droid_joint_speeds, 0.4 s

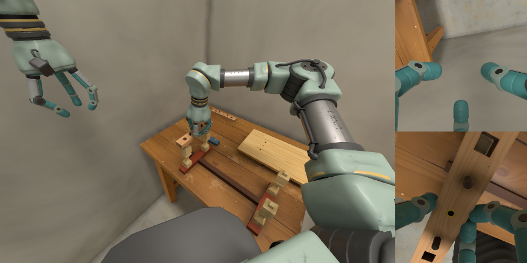R joints 109 36 -104 100 -109 99 7, 517 -171 198, 7 1 -100, -91 -42 -7, 25, tips 0 -35 147, 12 10 142, -3 11 141. L joints 137 25 -120 77 -86 115 144, 510 175 398, 0 0 -100, -76 65 0, 48, tips 0 32 146, 28 -16 147, -28 -16 146. Torso joints 332. Base. Head -19 40. Camera 107 -28 576, 72 -25 -65, -33 -95 0

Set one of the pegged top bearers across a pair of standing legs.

[-0.02, 0.00, 0.00, 0.00, 0.00, -0.01, 0.01, 0.93, 0.000, 0.000, 0.000, 0.000, 0.000, 0.000, 0.000, 0.000, 0.000, 0.00, 0.00, 0.00, 0.00, 0.00, 0.00, 0.00, 0.66, 0.000, 0.000, 0.000, 0.000, 0.000, 0.000, 0.000, 0.000, 0.000, 0.000, 0.000, 0.000, 0.000, 0.00, 0.00]
